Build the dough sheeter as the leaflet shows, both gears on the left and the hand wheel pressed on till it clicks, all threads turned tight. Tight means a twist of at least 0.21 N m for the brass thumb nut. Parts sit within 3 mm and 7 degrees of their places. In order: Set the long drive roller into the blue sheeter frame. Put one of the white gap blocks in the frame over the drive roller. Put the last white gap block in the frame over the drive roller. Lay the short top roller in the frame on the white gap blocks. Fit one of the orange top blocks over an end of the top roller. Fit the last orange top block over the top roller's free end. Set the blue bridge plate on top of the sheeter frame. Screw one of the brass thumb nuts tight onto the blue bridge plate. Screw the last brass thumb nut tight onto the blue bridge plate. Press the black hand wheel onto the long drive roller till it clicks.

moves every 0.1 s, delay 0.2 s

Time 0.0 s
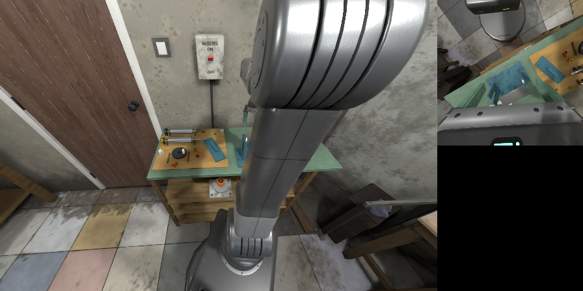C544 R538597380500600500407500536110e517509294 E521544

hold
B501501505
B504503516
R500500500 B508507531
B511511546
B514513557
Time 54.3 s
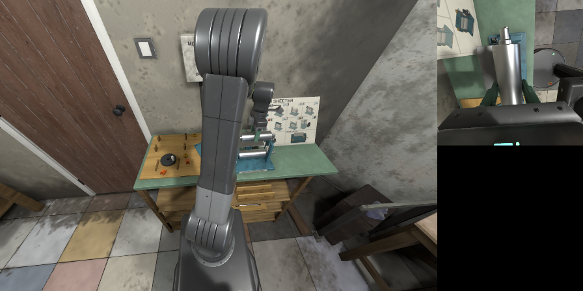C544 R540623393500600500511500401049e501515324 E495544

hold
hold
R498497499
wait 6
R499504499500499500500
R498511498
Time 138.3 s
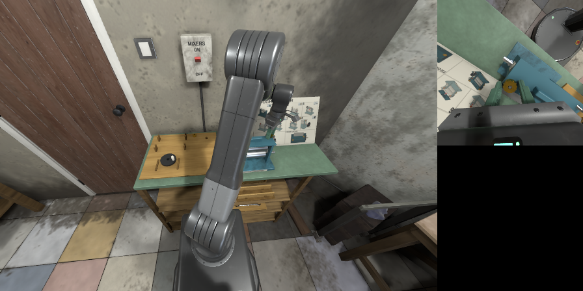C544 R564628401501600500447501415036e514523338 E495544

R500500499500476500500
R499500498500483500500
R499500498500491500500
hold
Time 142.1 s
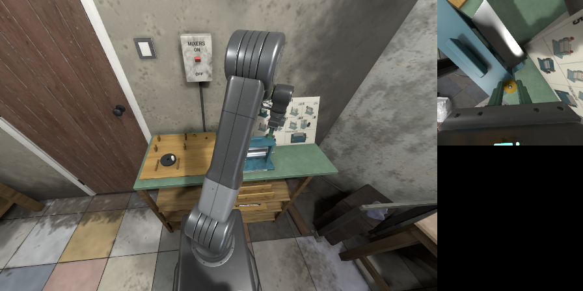C544 R564629401500600500546500589028e514523338 E495544

R499499499500515500500
R499499499500514500500
R499499499500510500500
hold
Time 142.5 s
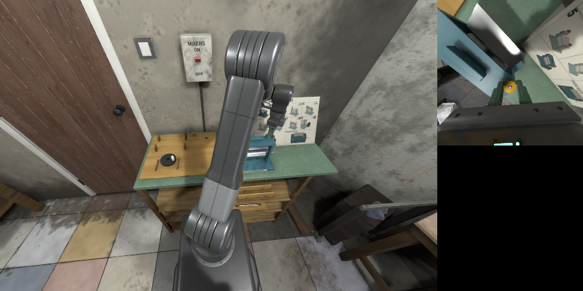C544 R564629401500600500560500580028e514523338 E495544

hold
R499499499501505500500
R499499499501507500500
R499499498500508500500
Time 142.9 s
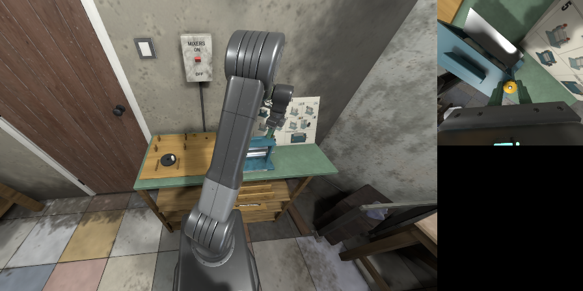C544 R564629401500600500564500577028e514523338 E495544

R499499498500508500500
hold
hold
R499499499500502500510
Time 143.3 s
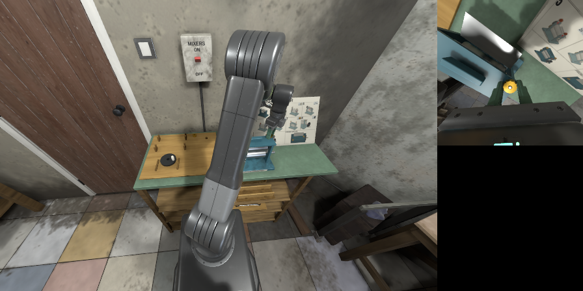C544 R564629401500600500570500571029e514523338 E495544

R499499499500502500508
hold
hold
hold
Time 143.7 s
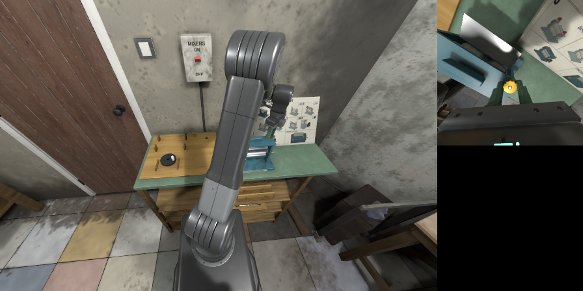C544 R564629401500600500571500571029e514523338 E495544

hold
R499497499
R499490499
R498483499500499499500
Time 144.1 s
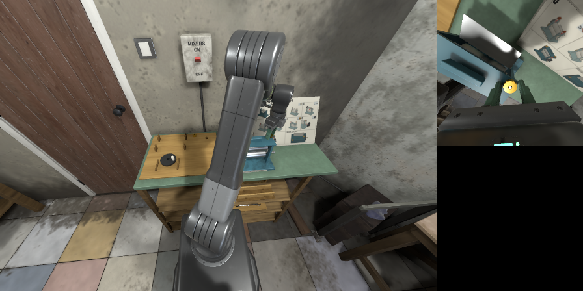C544 R564629401500600500571500570037e514523338 E495544

R489480500500495499500
R478482501500490500500
R469489502500486500500
R464496503500483500500
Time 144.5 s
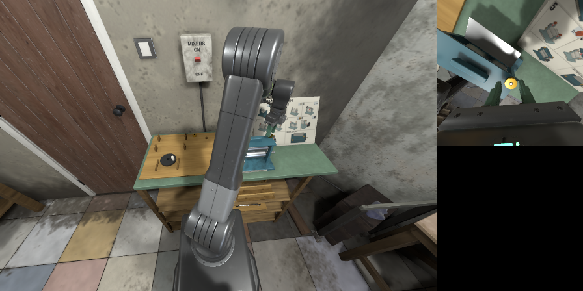C544 R559621401501600500566499575037e510520334 E495544

R463499504500481500500
R463499505500481500500
R464499505500482501500
R465500505500482501500
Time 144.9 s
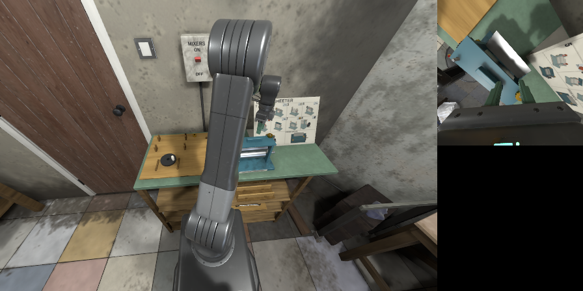C544 R545620403501600500546499589037e503518332 E495544

R466502505500483500500
R467503506500483500500
R470505506500483500500
R472507506500482501500
